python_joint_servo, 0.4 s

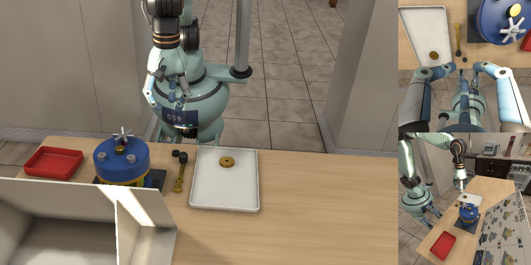R joints -13 8 91 -3 69 128, 449 96 210, 0 0 -100, -41 -91 0, 38, tips 0 -27 146, 23 13 146, -23 13 146. Torso joints 158. Base. Camera 1197 334 661, -80 -18 -57, -22 98 0
arm.servo_j([-0.221, 0.140, 1.595, -0.048, 1.212, 2.230])
arm.gripper.move(0.038)
arm.move_thumb(0.000, -0.027, 0.146)
arm.move_index(0.023, 0.013, 0.146)
arm.move_middle(-0.023, 0.013, 0.146)
torso.move(0.158)
base.move(0.000, 0.000, 0.000)

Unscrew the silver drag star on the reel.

arm.servo_j([-0.055, 0.274, 1.275, -0.016, 1.397, 2.053])
arm.move_middle(-0.023, 0.014, 0.146)
